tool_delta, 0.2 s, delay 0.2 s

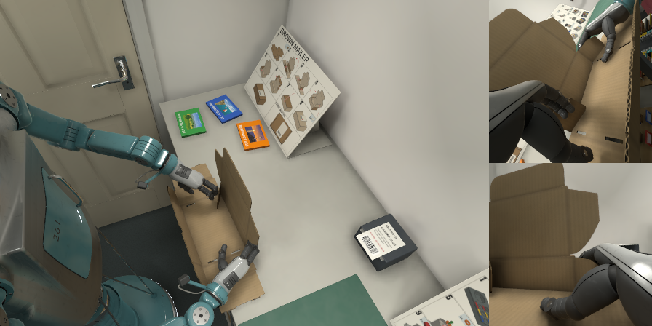R -2 904 381, 5 50 87, 85 -47 22, 62, tips 32 15 124, 21 94 125, 4 89 125. L -117 877 549, 27 96 8, -91 23 34, 61, tips 15 -8 124, 21 -84 125, 4 -85 126. Base. Camera 1781, 2 79 61, 100 -2 0

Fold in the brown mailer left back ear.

R494493508500497498509t483489501i500496500m500500500 L512506468498492497501t500500500i500499500m500499500 B500500500
